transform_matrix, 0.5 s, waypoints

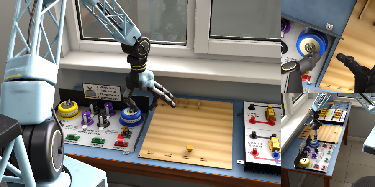R 696 80 71, 3 -4 -100, 54 -84 5, 42, tips 0 -32 175, 30 125 157, 0 33 178, -30 124 157. Base. Camera -294 -512 841, 73 44 -52, 49 -87 -4
matrix: 0.838 0.544 0.031 0.696 0.545 -0.837 -0.042 0.080 0.003 0.052 -0.999 0.071; gripper: 0.042; thumb: 0.000 -0.032 0.175; index: 0.030 0.125 0.157; middle: 0.000 0.033 0.178; ring: -0.030 0.124 0.157
base: 0.000 0.000 0.000

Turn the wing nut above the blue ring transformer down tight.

matrix: 0.837 0.546 0.029 0.685 0.547 -0.836 -0.044 0.111 0.000 0.053 -0.999 0.071; gripper: 0.047; thumb: 0.000 -0.038 0.176
